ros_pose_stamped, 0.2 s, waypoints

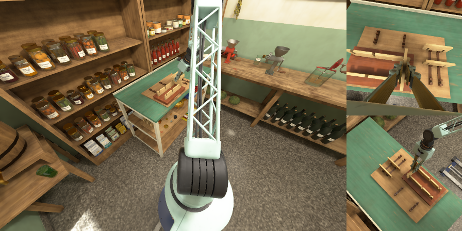R 639 -748 132, 46 0 -89, 0 -100 0, 9. Camera 27 146 768, 40 -54 -74, -81 -59 0
pose: {position: {x: 0.6395, y: -0.7483, z: 0.1322}, orientation: {x: -0.972, y: 0.002, z: -0.237, w: 0.001}}
gripper: {position: 0.0087}

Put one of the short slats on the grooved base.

pose: {position: {x: 0.6395, y: -0.7483, z: 0.1271}, orientation: {x: -0.972, y: 0.002, z: -0.237, w: 0.001}}
gripper: {position: 0.0002}
